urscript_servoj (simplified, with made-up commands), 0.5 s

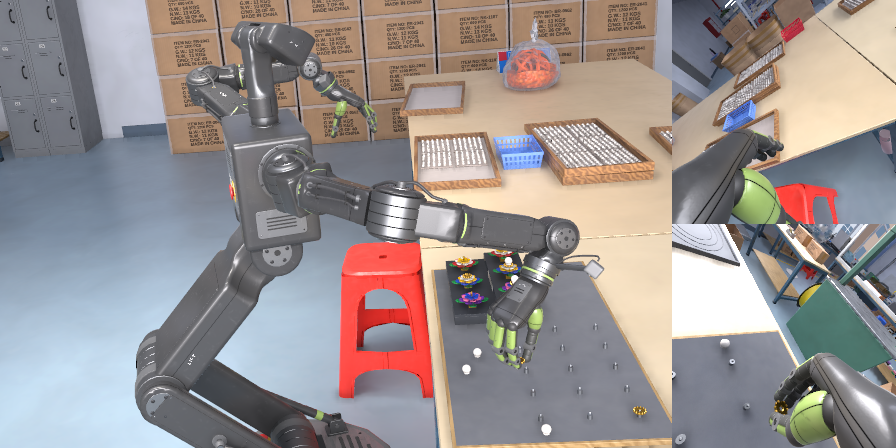R joints 100 69 -119 74 -94 108 -20, 357 -573 73, 0 -1 -100, -93 -38 0, 12, tips 15 33 125, 21 60 126, 3 61 125, -12 54 122, -27 56 109. L joints 60 121 -49 124 104 -57 11, 314 455 254, 0 0 -100, -100 0 0, 96, tips 15 12 123, 21 -106 124, 4 -106 125, -13 -107 122, -28 -104 102. Torso joints 346. Base. Camera -154 -1725 815, 17 92 -35, 97 -21 -9
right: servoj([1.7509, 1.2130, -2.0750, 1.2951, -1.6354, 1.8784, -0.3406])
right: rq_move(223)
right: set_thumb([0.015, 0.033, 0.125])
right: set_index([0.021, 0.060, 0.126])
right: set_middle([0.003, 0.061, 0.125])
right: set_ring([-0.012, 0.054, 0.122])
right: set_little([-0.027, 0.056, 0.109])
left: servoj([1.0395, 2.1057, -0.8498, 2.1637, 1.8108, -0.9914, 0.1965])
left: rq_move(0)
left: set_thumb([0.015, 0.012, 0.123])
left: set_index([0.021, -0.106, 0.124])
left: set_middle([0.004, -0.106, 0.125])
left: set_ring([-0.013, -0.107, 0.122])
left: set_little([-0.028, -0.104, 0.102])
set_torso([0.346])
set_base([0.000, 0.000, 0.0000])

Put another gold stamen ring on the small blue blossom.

right: servoj([1.7629, 1.1205, -2.0162, 1.5350, -1.4176, 1.9495, 0.0982])
right: rq_move(255)
right: set_thumb([0.014, 0.037, 0.124])
right: set_index([0.020, 0.058, 0.125])
right: set_middle([0.004, 0.059, 0.125])
left: servoj([1.0399, 2.1063, -0.8548, 2.1655, 1.8085, -0.9869, 0.1968])
set_torso([0.348])
set_base([0.000, 0.000, -0.0001])
